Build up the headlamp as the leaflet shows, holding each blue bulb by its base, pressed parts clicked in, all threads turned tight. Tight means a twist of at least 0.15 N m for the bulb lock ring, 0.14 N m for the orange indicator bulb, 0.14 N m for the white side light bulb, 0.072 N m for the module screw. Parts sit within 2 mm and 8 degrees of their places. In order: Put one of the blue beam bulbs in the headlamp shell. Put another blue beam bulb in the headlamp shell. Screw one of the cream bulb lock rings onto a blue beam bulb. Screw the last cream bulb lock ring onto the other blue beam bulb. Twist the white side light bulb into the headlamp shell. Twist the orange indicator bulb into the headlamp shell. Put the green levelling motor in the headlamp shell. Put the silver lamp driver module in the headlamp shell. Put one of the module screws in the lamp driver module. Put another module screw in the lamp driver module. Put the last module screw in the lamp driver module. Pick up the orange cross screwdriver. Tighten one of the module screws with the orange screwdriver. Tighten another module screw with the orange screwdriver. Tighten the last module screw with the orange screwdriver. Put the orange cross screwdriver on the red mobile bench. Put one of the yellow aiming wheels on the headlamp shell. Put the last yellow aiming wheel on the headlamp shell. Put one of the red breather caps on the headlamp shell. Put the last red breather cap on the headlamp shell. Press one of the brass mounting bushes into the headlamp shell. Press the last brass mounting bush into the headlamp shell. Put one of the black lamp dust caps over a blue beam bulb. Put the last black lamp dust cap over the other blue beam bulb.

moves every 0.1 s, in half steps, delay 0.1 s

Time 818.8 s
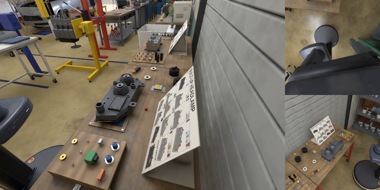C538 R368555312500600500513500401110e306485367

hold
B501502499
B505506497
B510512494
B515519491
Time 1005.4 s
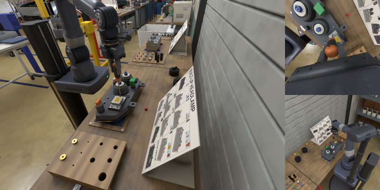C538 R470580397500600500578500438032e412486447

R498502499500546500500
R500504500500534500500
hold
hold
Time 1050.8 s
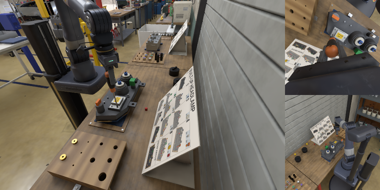C538 R468579376500600499471500596032e418489436

R499502502501616498500
R501502503500616500500
R501502503500606500500
R499502502500568500500
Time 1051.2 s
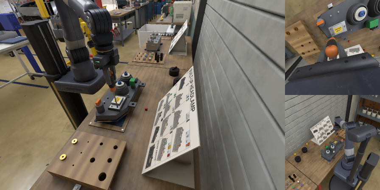C538 R468579377500600500552500586032e418489436

hold
R500502500500504500500
hold
hold
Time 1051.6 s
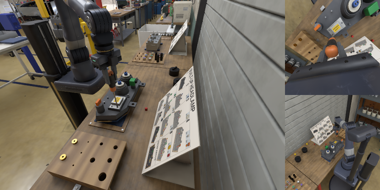C538 R468579377500600500561500579032e418489436

R500496500
R500492500500492500500
R498492499500452500500
R498496499501408498500
R498498499501390498500
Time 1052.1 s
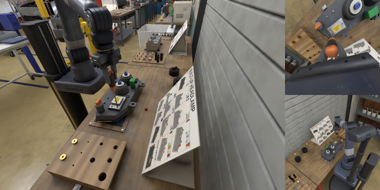C538 R468578377500600500538500592032e418489437

R498498499500388500500
R498498499500386500500
R499498497500386500500
R499498497500384500500
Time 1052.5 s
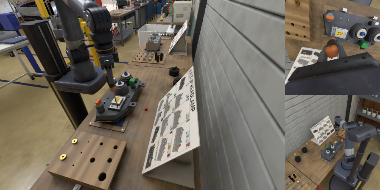C538 R468578376500600500455500589032e418489436

R501500498500386500500
R503500499500384500500
R502498501500386500500
R500498500500386500500
